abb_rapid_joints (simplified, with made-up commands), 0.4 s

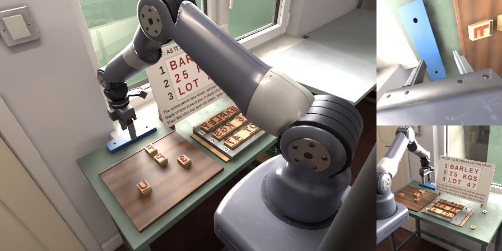R joints -13 67 55 0 58 104, 637 133 62, 0 0 -100, -100 2 0, 64. Torso joints 507. Base. Camera -56 364 621, 63 -46 -63, -64 -77 -8
MoveAbsJ [-12.9,67.1,55.2,0.1,57.8,104.2], v10, fine, tool0;
g_MoveTo 64.0;
Set_torso [506.9];
Set_base [0.0,0.0,0.0];

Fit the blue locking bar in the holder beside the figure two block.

MoveAbsJ [-13.9,71.8,45.9,0.2,62.0,105.1], v100, fine, tool0;
Set_base [0.0,-0.1,0.0];
